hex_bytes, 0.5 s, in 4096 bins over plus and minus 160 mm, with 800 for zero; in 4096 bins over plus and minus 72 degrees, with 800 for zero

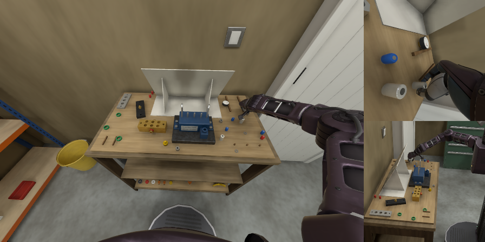R 367 496 500, 49 87 12, -24 0 97, 6, tips 13 26 104, 13 52 105, 5 37 55, -8 34 49, -18 34 44. Base. Head 6 49. Camera 538, 0 75 66, 100 0 0

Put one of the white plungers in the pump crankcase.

7A27ED6307FD8017FAFFF80080080080080080080180E7F080180A7F3800800800800800800800800
